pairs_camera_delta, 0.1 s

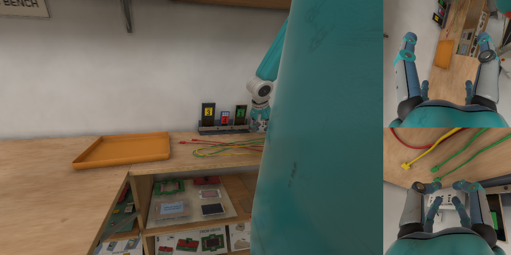R 328 -8 596, 40 65 65, -29 -58 76, 32, tips 0 -23 123, 23 0 123, 0 23 123, -23 0 123. L -246 -158 -40, 39 26 88, 85 26 -46, 126, tips 0 73 123, 73 0 123, 0 -73 123, -73 0 123. Base. Head -57 20. Camera 281, 0 -94 -34

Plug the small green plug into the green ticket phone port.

R: position x=+20 y=+11 z=+7 rotation rx=+2.5 ry=+15.2 rz=+6.6 grip=+1 thumb thumb_x=+0 thumb_y=+0 thumb_z=+0 index index_x=+0 index_y=+0 index_z=+0 middle middle_x=+0 middle_y=+0 middle_z=+0 ring ring_x=+0 ring_y=+0 ring_z=+0 | L: position x=+0 y=+0 z=+0 | base forward=+0 left=+0 turn_left=+0.0
